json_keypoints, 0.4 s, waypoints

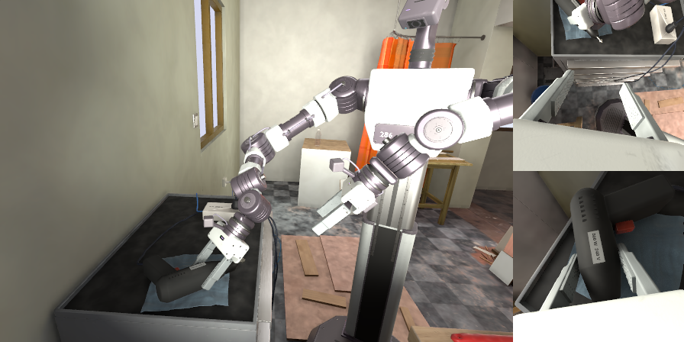R 651 -393 996, 62 -33 -71, -41 -91 7, 60. L 495 -146 1159, 11 -63 -77, -98 -18 1, 80. Camera 1059 -3 1463, -83 -47 -31, -50 87 2
{"right": {"points": [577.2, -352.8, 1081.5, 667.8, -356.4, 993.3, 634.9, -429.5, 998.9]}, "left": {"points": [481.4, -70.4, 1251.5, 445.6, -154.9, 1159.3, 544.3, -136.5, 1158.8]}}

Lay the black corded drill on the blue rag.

{"right": {"points": [574.1, -350.0, 1070.5, 664.4, -358.5, 984.2, 635.5, -423.6, 990.0]}, "left": {"points": [479.9, -69.3, 1252.2, 444.2, -153.9, 1160.1, 542.9, -135.5, 1159.6]}}
